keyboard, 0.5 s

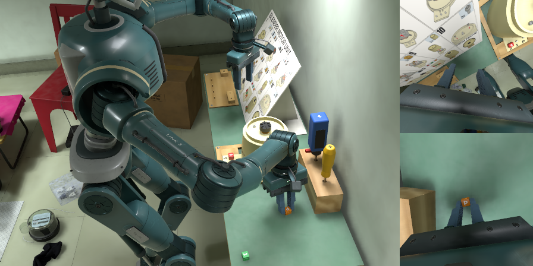R 172 917 785, 7 99 -15, -91 0 -40, 18. L 88 754 1177, 0 100 0, -66 0 -75, 50. Base. Camera 1734, -4 63 77, 100 7 0

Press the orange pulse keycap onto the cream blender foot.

R> a7 r19 w4 q2 x18
